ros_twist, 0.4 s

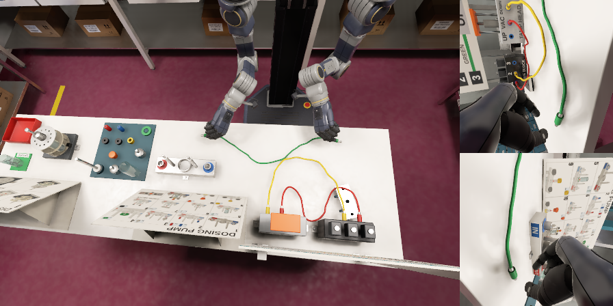R 433 -323 912, 7 -78 -62, 100 8 0, 12, tips 15 28 124, 15 66 125, 7 43 74, -10 40 66, -21 40 59. L 427 157 911, 23 74 -64, -95 30 0, 11, tips 15 -28 125, 15 -66 125, 6 -43 74, -10 -40 66, -22 -39 60. Base. Camera 826 -109 1810, -32 -13 -94, -9 99 -10

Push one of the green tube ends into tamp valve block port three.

right_twist: {linear: {x: -0.001, y: -0.010, z: -0.079}, angular: {x: 0.03, y: 0.00, z: 0.00}}
right_gripper: {position: 0.012}
right_thumb: {thumb_x: 0.000, thumb_y: 0.000, thumb_z: 0.000}
right_index: {index_x: 0.000, index_y: 0.000, index_z: 0.000}
right_middle: {middle_x: 0.000, middle_y: 0.000, middle_z: 0.000}
right_ring: {ring_x: 0.000, ring_y: 0.000, ring_z: 0.000}
right_little: {little_x: 0.000, little_y: 0.000, little_z: 0.000}
left_twist: {linear: {x: 0.003, y: 0.009, z: -0.078}, angular: {x: 0.02, y: -0.01, z: 0.02}}
left_gripper: {position: 0.012}
left_thumb: {thumb_x: 0.000, thumb_y: 0.000, thumb_z: 0.000}
left_index: {index_x: 0.000, index_y: 0.000, index_z: 0.000}
left_middle: {middle_x: 0.000, middle_y: 0.000, middle_z: 0.000}
left_ring: {ring_x: 0.000, ring_y: 0.000, ring_z: 0.000}
left_little: {little_x: 0.000, little_y: 0.000, little_z: 0.000}
cmd_vel: {linear: {x: 0.000, y: 0.000}, angular: {z: 0.000}}
